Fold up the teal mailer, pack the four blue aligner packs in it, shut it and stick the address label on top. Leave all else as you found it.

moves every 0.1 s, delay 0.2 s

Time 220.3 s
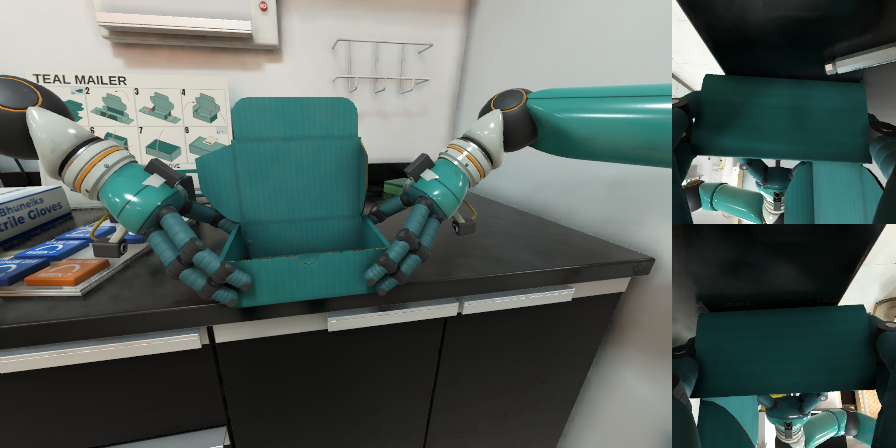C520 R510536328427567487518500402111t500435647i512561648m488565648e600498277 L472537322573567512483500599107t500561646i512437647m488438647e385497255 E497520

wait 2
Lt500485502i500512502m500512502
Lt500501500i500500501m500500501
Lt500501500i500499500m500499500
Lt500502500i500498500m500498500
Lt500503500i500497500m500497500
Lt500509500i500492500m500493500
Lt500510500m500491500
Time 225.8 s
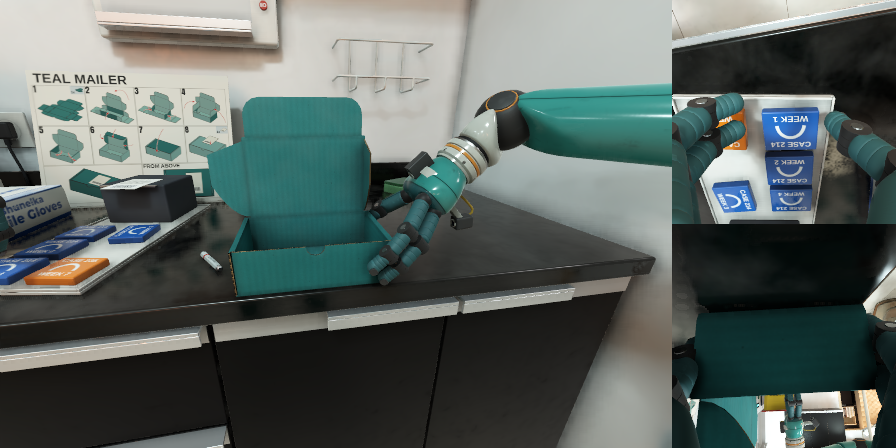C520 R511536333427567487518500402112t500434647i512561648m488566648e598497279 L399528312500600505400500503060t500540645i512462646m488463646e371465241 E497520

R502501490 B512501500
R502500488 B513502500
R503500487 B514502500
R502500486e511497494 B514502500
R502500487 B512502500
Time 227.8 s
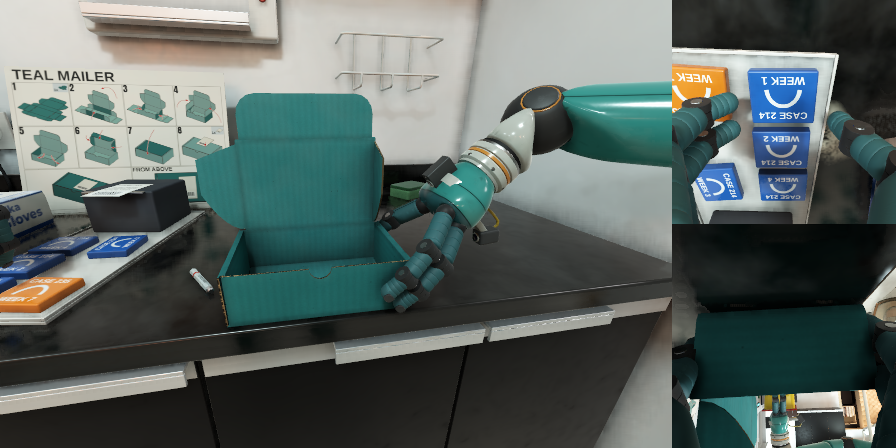C520 R514536321427567487518499402112t500434647i512561648m488565648e607498273 L399533311500600505400500499067t500542646i512458647m488459646e370467240 E497520

L500511499
L500506500
hold
L500503500500500500500
Lt500496500i500504500m500504500
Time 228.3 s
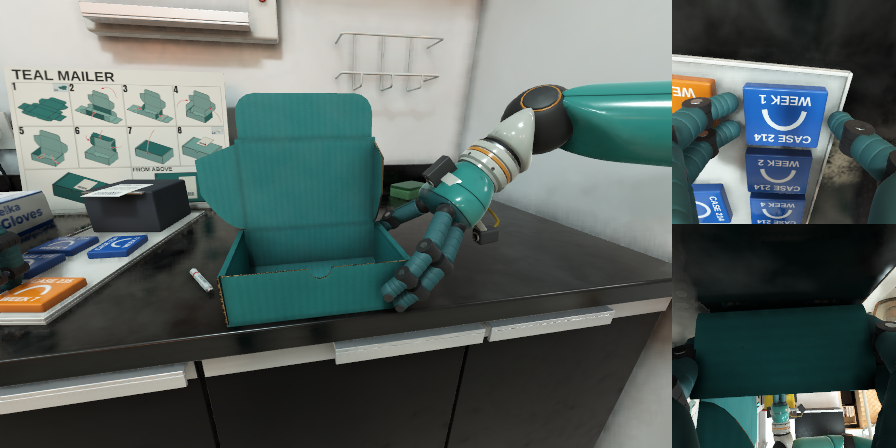C520 R514536321427567487518500402112t500434647i512561648m488565648e607498273 L400539310500600505400500495067t500542645i512458647m488459646e370469240 E497520

Lt500488500i500512500m500512500
Lm500512500
Lt500501500i500512500m500510500
Lt500494499i500501499m500502499
Lt500486498i500504499m500505499
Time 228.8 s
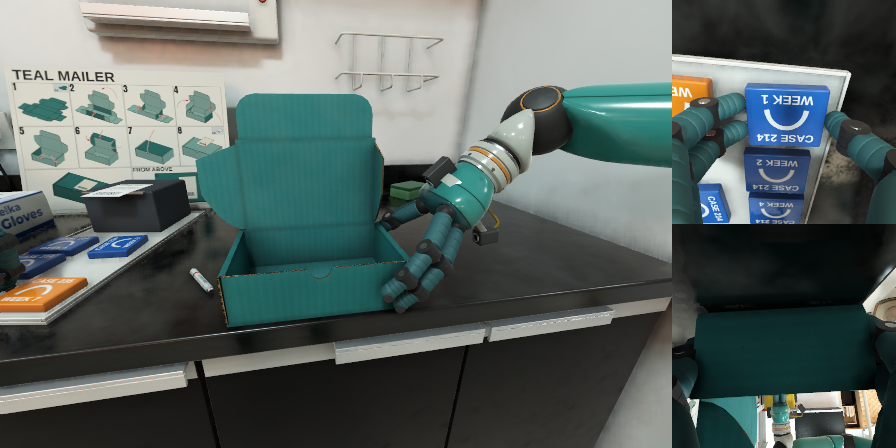C520 R514536321427567487518499402112t500434647i512561648m488565648e607498273 L399539310499600505400499494058t500540646i512464647m488465647e370469240 E497520

Lt500479496i500506498m500508498
Lt500481497i500508499
Lt500480497i500511499m500512498
hold
hold
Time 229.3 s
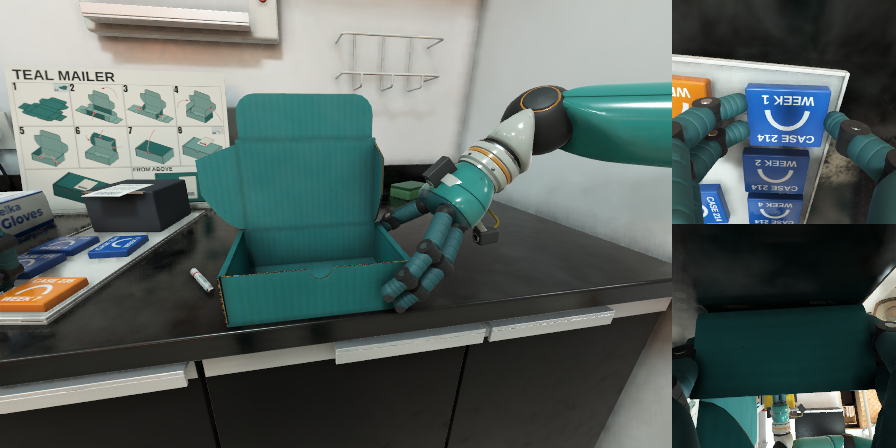C520 R514536321427567487518499402112t500434647i512561648m488565648e607498273 L399539310499600505400499494055t500539645i512466646m488467646e370469240 E497520

L501485500i500511498
L503469500
L512465500
L525474499
L539483499500499500500
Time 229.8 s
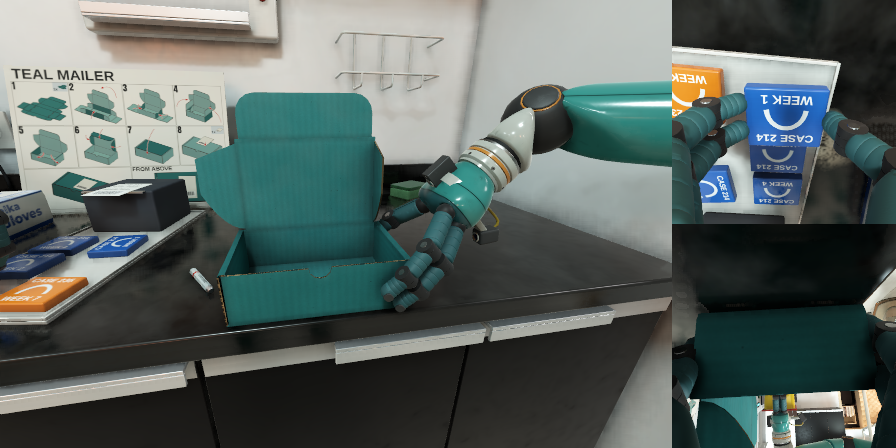C520 R514536321427567486518500402112t500434647i512561648m488565648e607498273 L400530310499600506400500494054t500537645i512465647m488466647e370466239 E497520

L549489500500498500500
L554491500499498500500e516501527
L555491499499498500500
L556491499500498500500
L555494500500498499500
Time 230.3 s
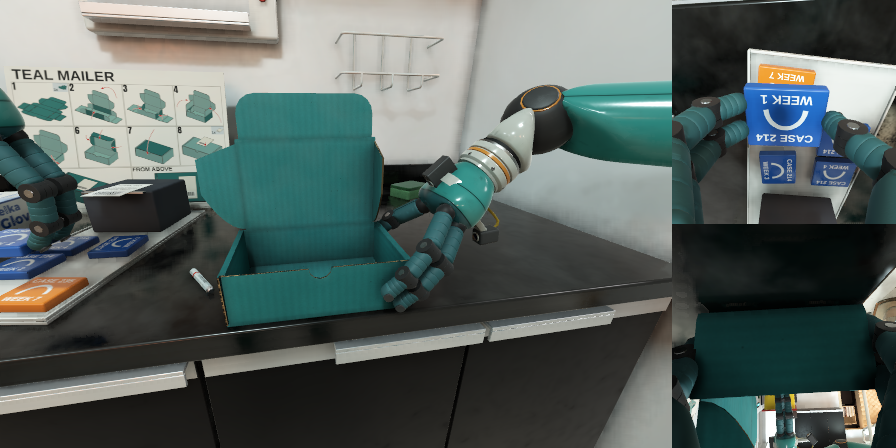C520 R514536321427567487518499402112t500434647i512561648m488565648e607498273 L421523310499600505400500492054t500537645i512465647m488466647e375466248 E497520

L555496502500498499500
L555498504
L556499506500499500500
L555500507500498500500e541501531
L555501507
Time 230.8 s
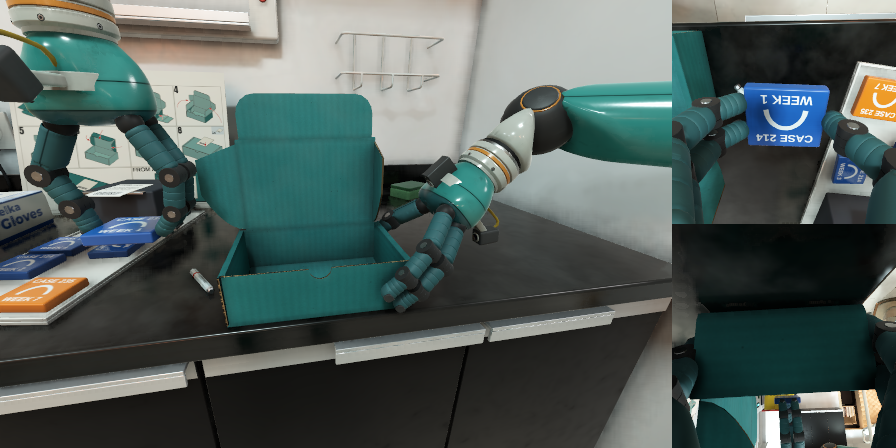C520 R514536321427567487518499402112t500434647i512561648m488565648e607498273 L454520311500600505401500489054t500537646i512465647m488466647e390468266 E497520

L555501507500499500500
L555501507500498500500
L552504507
L542513506500499499500
L529523506
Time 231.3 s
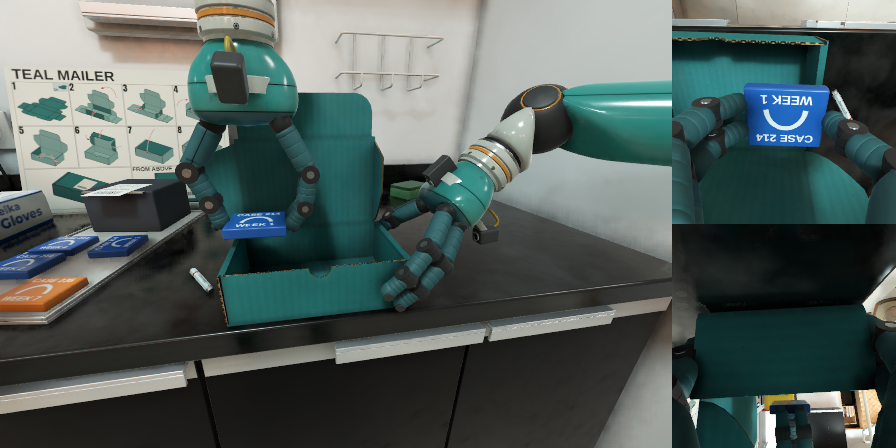C520 R514535321427567487518499402112t500434647i512561648m488565648e607498273 L481520315499600505401499485054t500537646i512465647m488466647e415469281 E497520

L515533505
L505539504501500500500
L500532502
L499521501
L500510500e500502499
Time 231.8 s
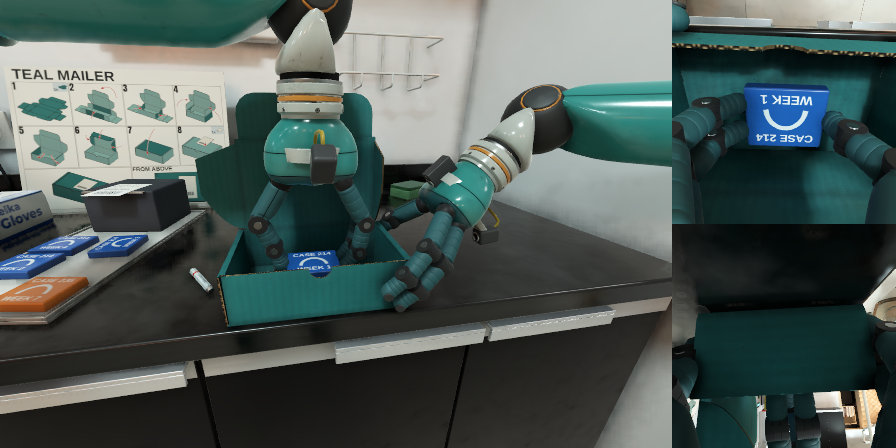C520 R514536321427567487518499402112t500434647i512561648m488565648e607498273 L495534318499600505401500484054t500537646i512465647m488466647e428477284 E497520

Rt500521504i500475502m500483504
hold
hold
Lt500487498i500509499m500510498
Lt500496500i500503500m500504500
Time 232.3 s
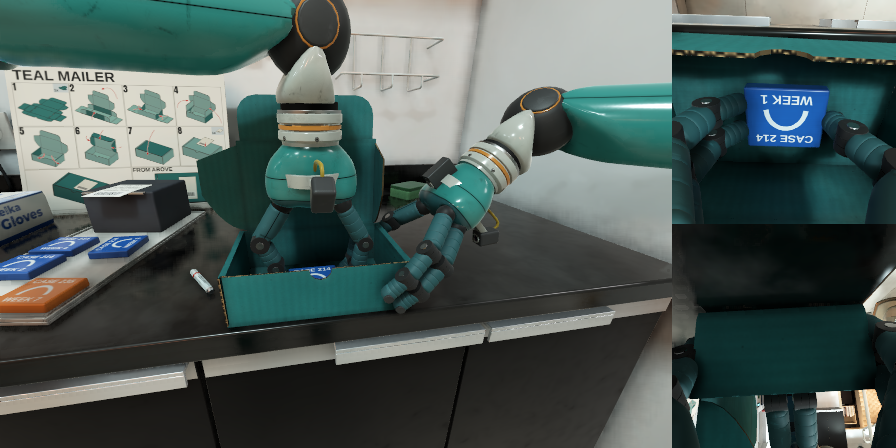C520 R514536321427567486518499402112t500434647i512561648m488565648e607498273 L495539318499600505401500484054t500537646i512466646m488466647e428479284 E497520

Lt500501500i500499500m500499500
Lt500502500i500498500m500498500
Lt500503500i500496500m500496500
Lt500503500i500495500m500496500
Lt500505500i500491501m500493500
L500501500t500503500i500490501m500493500
Lt500501500i500490501m500494500
Lm500498500
Li500492500
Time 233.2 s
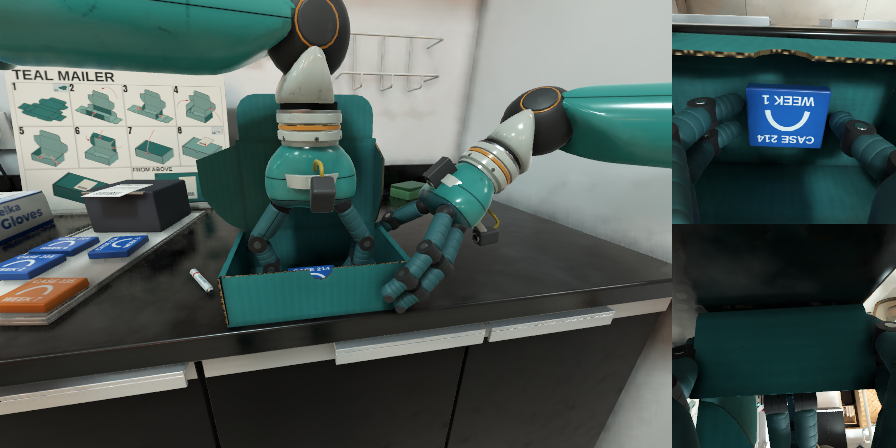C520 R514536321427567486518499402112t500434647i512561648m488565648e607498273 L495539318499600505401500485065t500544646i512462646m488460647e427479284 E497520

Li500493500m500501500
L500498499i500497500m500500499
L500479498t500496500i500504501m500503500
L498459497t500492499i500509500m500506500
L489456495t500487498i500512499m500509499
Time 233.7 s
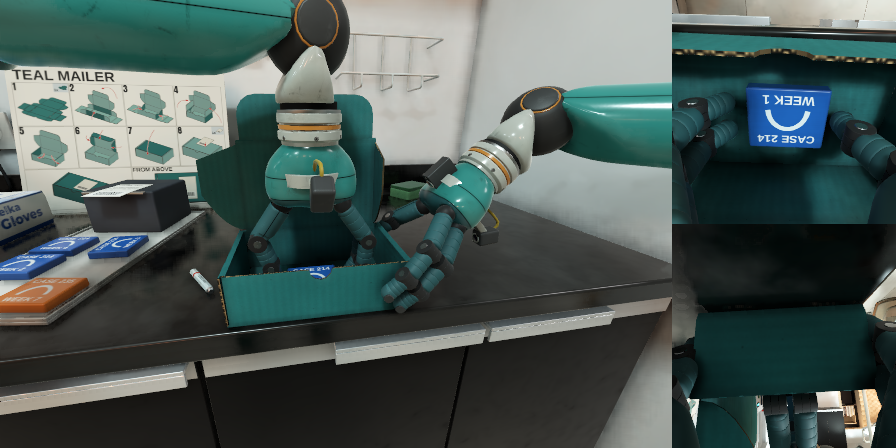C520 R514536321427566486518499402112t500434647i512561648m488565648e607498273 L495539318500600505401500485071t500544646i512455646m488457647e427479284 E497520

L477468494t500502500i500499500m500499500
L463482494
L452492494
L447497493499501500500m500498500e454495481
L447498493
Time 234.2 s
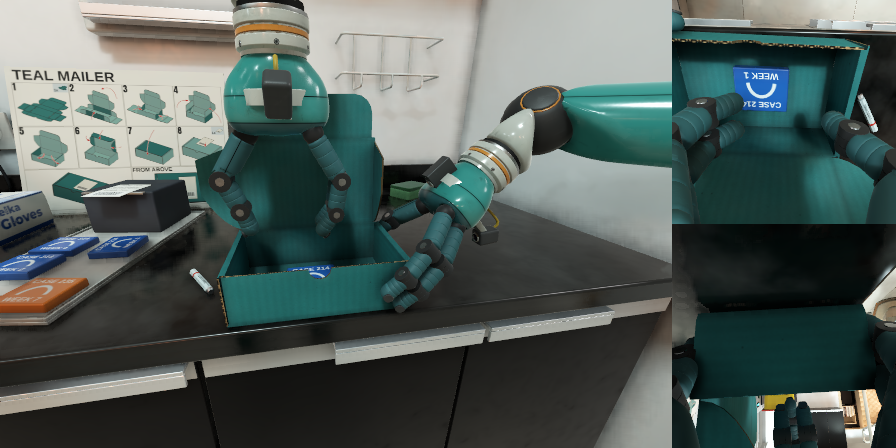C520 R514536321427567487518500402112t500434647i512561648m488565648e607498273 L486522315499600506401500485062t500539645i512461647m488460646e418470282 E497520

L447498493500501500500
L446499494
L447499495499501501500
L448501498
L447504505500501500500
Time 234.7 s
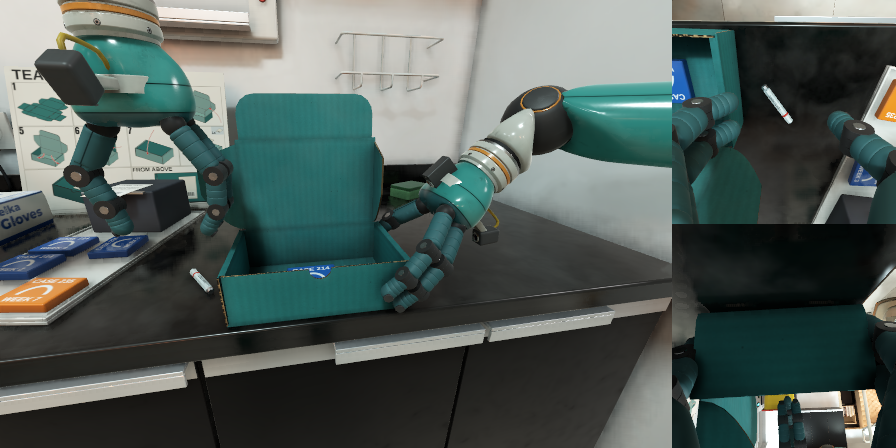C520 R514536321427567487518499402112t500434647i512561648m488565648e607498273 L456520312500600506401500486067t500542646i512459647m488458646e394469269 E497520

L449507511
L449509516500501500500e484497481
L450510518
L450510519500501501500
L451510519
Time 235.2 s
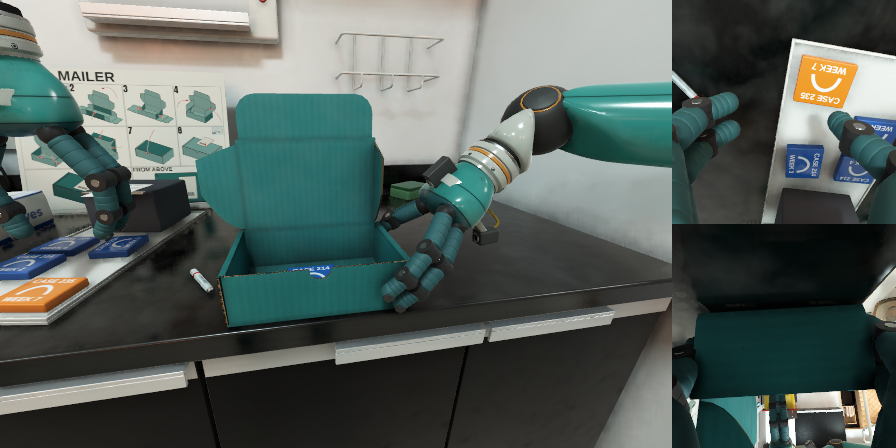C520 R514536321427567487518500402112t500434647i512561648m488565648e607498273 L431522314500600505401501488067t500542646i512459647m488458646e380467255 E497520

L451510519501501500500
L454509517
L472506510
L491502504
hold
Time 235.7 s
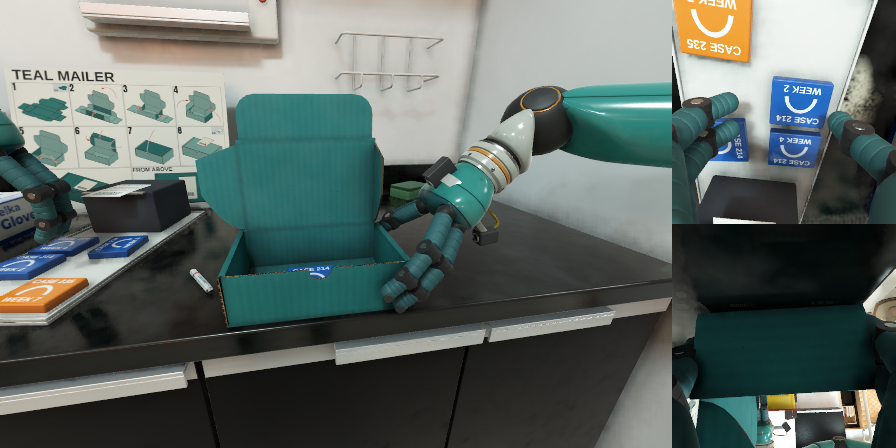C520 R514536321427567487518499402112t500434647i512561648m488565648e607498273 L402528325500600505401501490067t500542646i512459647m488458646e377469251 E497520

hold
L501511500500502501500
L501521500500504500500
L501522500500503500500
L501516500500502500500
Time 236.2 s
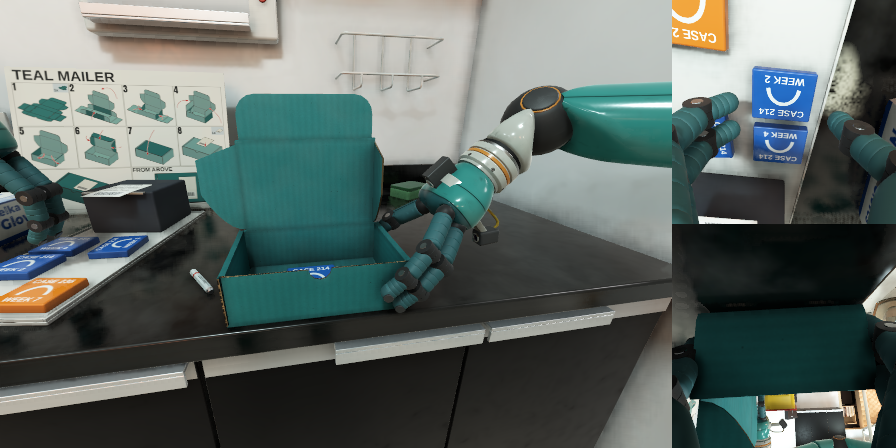C520 R514536321427567487518500402112t500434647i512561648m488565648e607498273 L399530326499600505400500491067t500542646i512459647m488458646e377470252 E497520

L501513500
L500511500
L499506500
hold
Lt500501500
